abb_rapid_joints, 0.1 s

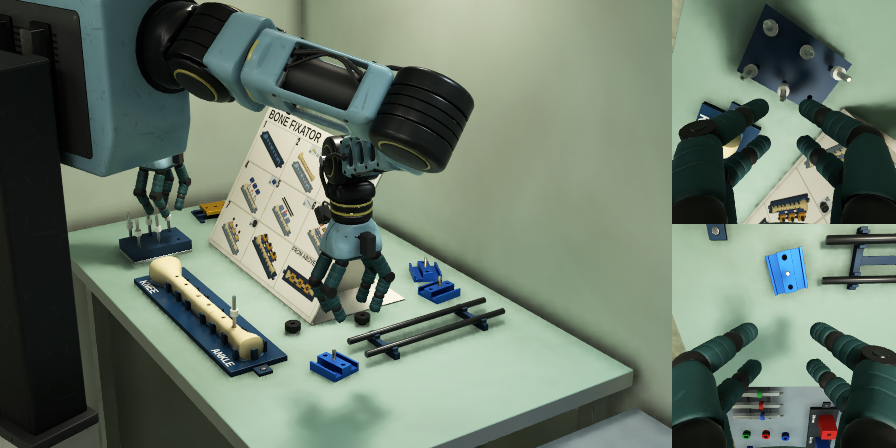R joints 42 83 -83 136 -125 68 -102, 273 -277 141, 0 0 -100, 95 -31 0, 43, tips 19 -29 131, 19 30 132, -19 29 131, -19 -29 131. L joints 75 63 -109 102 -105 60 56, 418 305 109, 0 0 -100, 98 20 0, 24, tips 18 20 131, 19 -20 131, -19 -20 131, -19 20 131. Torso joints 907. Base. Camera -747 -1120 795, 71 60 -37, 65 -76 0
T_ROB_R: MoveAbsJ [42.1,82.9,-82.5,136.5,-124.9,67.9,-101.8], vmax, fine, tool0;
T_ROB_R: g_MoveTo 42.6;
T_ROB_R: Set_thumb [18.9,-29.2,131.2];
T_ROB_R: Set_index [18.6,29.6,131.5];
T_ROB_R: Set_middle [-18.6,28.8,131.3];
T_ROB_R: Set_ring [-18.6,-29.1,131.2];
T_ROB_L: MoveAbsJ [75.2,62.8,-109.4,102.1,-105.4,60.1,56.5], vmax, fine, tool0;
T_ROB_L: g_MoveTo 24.0;
T_ROB_L: Set_thumb [18.4,19.8,131.4];
T_ROB_L: Set_index [18.6,-20.4,131.1];
T_ROB_L: Set_middle [-18.6,-20.0,130.9];
T_ROB_L: Set_ring [-18.6,19.9,130.9];
Set_torso [906.7];
Set_base [0.0,0.0,0.0];

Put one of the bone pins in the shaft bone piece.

T_ROB_R: Set_index [18.6,29.5,131.6];
T_ROB_R: Set_middle [-18.6,29.1,131.3];
T_ROB_R: Set_ring [-18.6,-29.0,131.3];
T_ROB_L: MoveAbsJ [74.1,61.9,-109.7,100.7,-105.9,58.8,56.5], vmax, fine, tool0;
T_ROB_L: Set_thumb [18.4,19.7,131.4];
T_ROB_L: Set_index [18.6,-20.1,131.0];
T_ROB_L: Set_middle [-18.6,-19.7,131.0];
T_ROB_L: Set_ring [-18.6,19.5,131.0];
